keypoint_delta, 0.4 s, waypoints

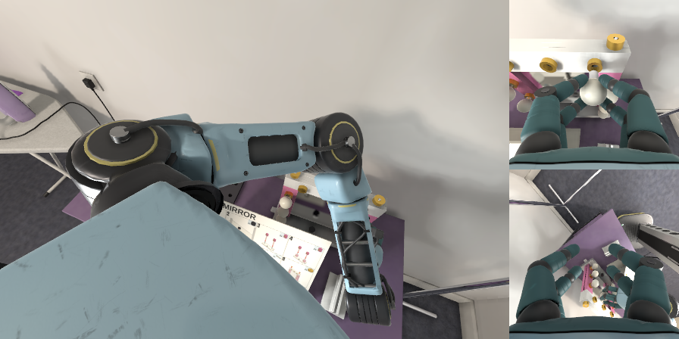R 483 421 -24, 0 100 0, -84 0 -54, 39, tips 18 -27 131, 19 28 131, -19 27 131, -19 -27 131. L 278 578 201, 33 47 82, 93 0 -37, 13, tips 19 13 130, 19 -16 130, -19 -16 130, -19 14 130. Base. Head 52 56. Camera 1604, 0 83 56, 100 0 0

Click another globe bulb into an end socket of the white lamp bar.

R500500500496500498504500503t500500500i500500500m500500500r500500500 L507505517492498505516498496t499492497i501515494m501515494r501487494 B500500500 E499500
